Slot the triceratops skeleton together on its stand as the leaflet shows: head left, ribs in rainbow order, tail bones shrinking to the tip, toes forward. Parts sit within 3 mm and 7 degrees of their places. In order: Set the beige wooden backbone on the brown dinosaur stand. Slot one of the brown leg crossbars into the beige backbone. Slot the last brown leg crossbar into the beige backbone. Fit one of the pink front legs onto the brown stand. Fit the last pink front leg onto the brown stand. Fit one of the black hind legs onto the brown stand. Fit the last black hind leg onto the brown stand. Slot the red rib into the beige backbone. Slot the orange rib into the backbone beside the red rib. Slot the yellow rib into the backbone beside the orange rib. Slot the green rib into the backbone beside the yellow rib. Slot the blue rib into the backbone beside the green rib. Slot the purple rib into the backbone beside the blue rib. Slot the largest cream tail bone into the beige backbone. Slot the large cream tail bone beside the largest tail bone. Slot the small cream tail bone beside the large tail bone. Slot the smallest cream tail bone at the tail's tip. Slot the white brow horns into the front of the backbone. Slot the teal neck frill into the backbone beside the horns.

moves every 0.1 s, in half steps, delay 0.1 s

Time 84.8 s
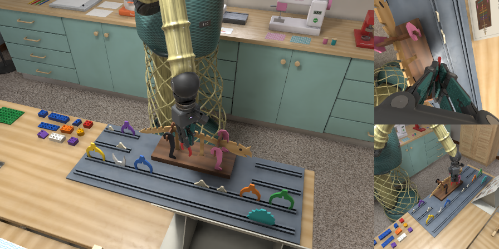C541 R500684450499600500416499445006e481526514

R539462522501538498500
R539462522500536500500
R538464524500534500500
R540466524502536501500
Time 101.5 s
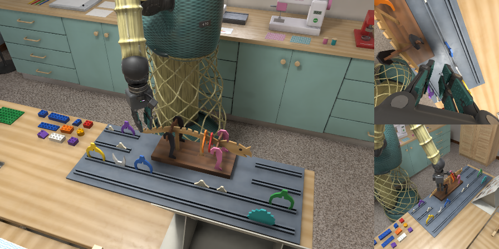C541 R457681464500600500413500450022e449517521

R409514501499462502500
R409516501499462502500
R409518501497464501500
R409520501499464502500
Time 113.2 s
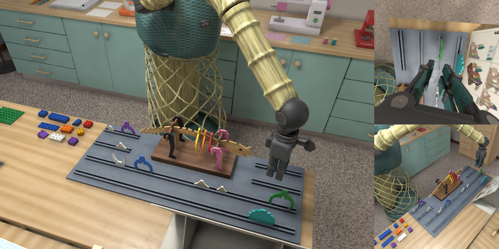C541 R574689412500600500455500411022e516570498

R535542472499472497500
R520538484498480499500
R509528492498490499500
R504514499
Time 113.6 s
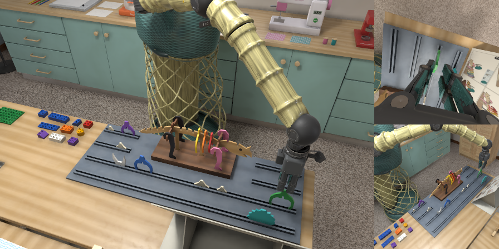C541 R579697408500600500469500405022e518581495

R501506503
R499502502
hold
hold
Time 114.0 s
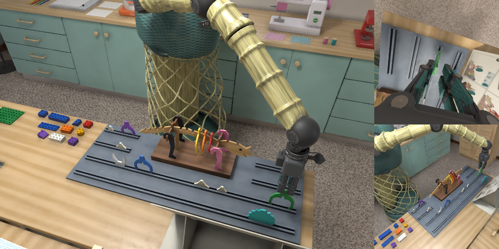C541 R579698408500600499469499405022e518582494

hold
R502512501502500501500
R503528503
R503538503
R502536501
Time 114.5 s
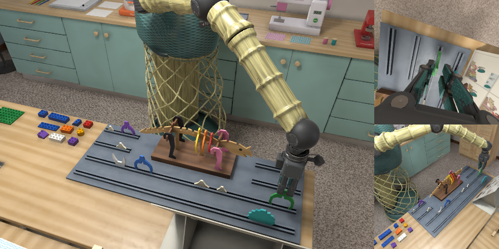C541 R579702408500600500469500405022e519586494

R502524501
R500512500
R500506500
hold
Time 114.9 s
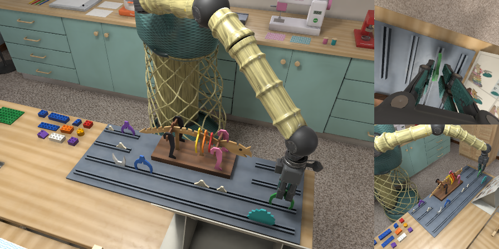C541 R580707408500600500469500405022e519589493

hold
R499500502499500502478
hold
hold
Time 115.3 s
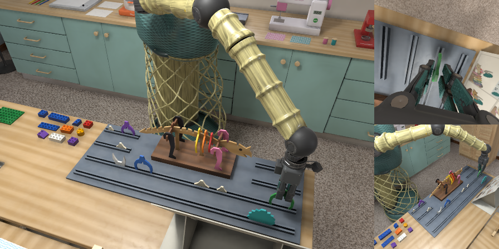C541 R580707408500600500469500405022e520589493

hold
hold
hold
R500486500
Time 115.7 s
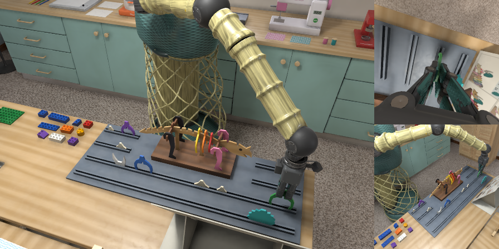C541 R580707408499600500469500405006e520589493

R499472502
R491448508500508500500
R480432516500518500500
R461428533500528500500
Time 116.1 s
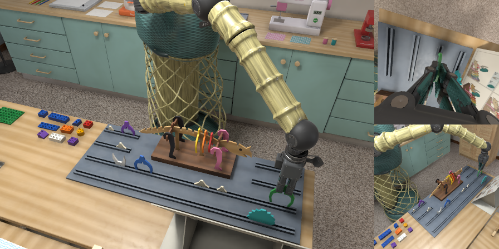C541 R577698410500600499463499407006e518579495

R443434548502534501500
R433440553502538501500
R432444557502538501500
R429450558502538501500
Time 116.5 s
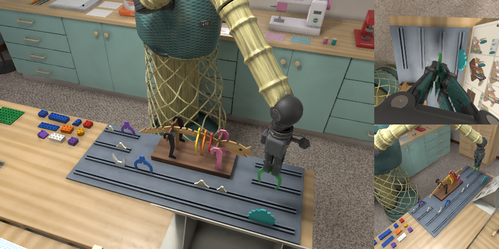C541 R564685420500600499440499420006e512555503

R429450560504538501500
R426452561504538501500
R426454561502538501500e483422556
R426456561502538501500e484428558
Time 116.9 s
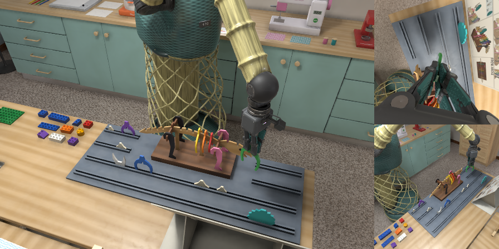C541 R550676432501600500422500438006e507541511

R426456561503538503500e481432555
R424458561503538503500e479436554
R424460561502538501500
R424464563502540501500
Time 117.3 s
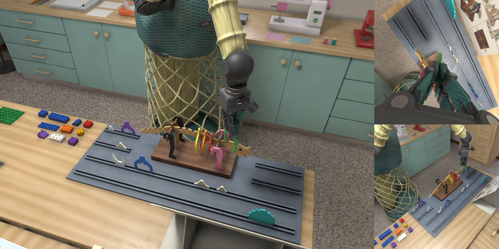C541 R534666445500600500407500463006e503526523

R424468563502540501500
R422476562501538503500
R422486562501536503500
R429510558502536501500
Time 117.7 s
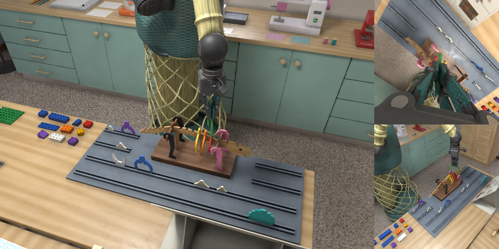C541 R517660458500600500400500491006e498514535

R441534548502534501500
R460564531502534501500
R478582516502534501500
R489582507501530503500
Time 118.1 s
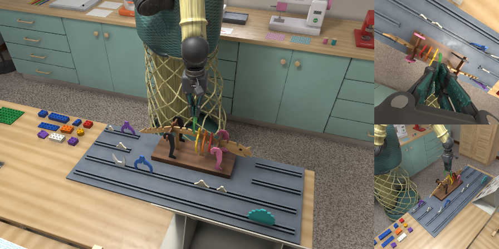C541 R505672468500600501402500520006e497515534

R495566502499522502500
R499542502498512499500
R500522500
R500510500
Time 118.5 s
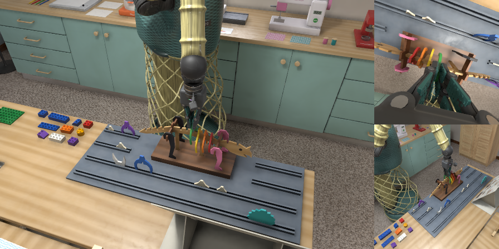C541 R505682468500600500405500530006e500520529

hold
hold
hold
R500500500
